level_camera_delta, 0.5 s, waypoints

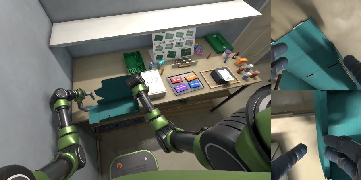R 30 821 431, -14 99 -2, -96 -14 -25, 23, tips 0 -21 145, 12 19 146, -12 19 146. L -329 830 393, 29 96 -4, 40 -8 91, 80, tips 0 49 146, 12 -48 147, -12 -48 147. Base. Head -13 58. Camera 1707, 0 85 52, 100 0 0

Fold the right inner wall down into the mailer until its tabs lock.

R500517499500500500503t500500500i500503502m500501501 L500500500500500500501t500500500i500500500m500500500 B500500500
